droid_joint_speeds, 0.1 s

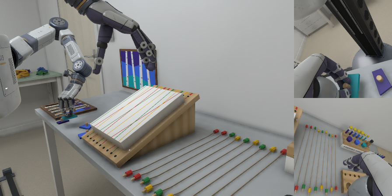R joints -2 115 19 111 102 -63 30, 489 -388 332, 0 0 -100, 100 0 0, 96, tips 15 -12 123, 21 106 124, 4 106 125, -13 107 122, -28 104 102. L joints -55 130 30 130 137 -47 -99, 289 186 62, 0 0 -100, 71 71 0, 6, tips 15 -36 125, 24 -58 126, 7 -56 126, -10 -40 65, -21 -39 58. Torso joints 616. Base. Camera 423 -898 397, 21 94 -27, 97 -24 -5

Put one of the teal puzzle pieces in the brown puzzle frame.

[0.00, 0.00, 0.00, 0.00, 0.00, 0.00, 0.00, 0.00, 0.000, 0.000, 0.000, 0.000, 0.000, 0.000, 0.000, 0.000, 0.000, 0.000, 0.000, 0.000, 0.000, 0.000, 0.000, 0.49, -0.71, -0.56, 0.11, -0.34, -0.42, -0.14, 0.98, 0.000, 0.000, 0.000, 0.000, 0.000, 0.000, 0.000, 0.000, 0.000, 0.000, 0.000, 0.000, 0.000, 0.000, 0.000, 0.000, 0.000, 0.000, 0.00]
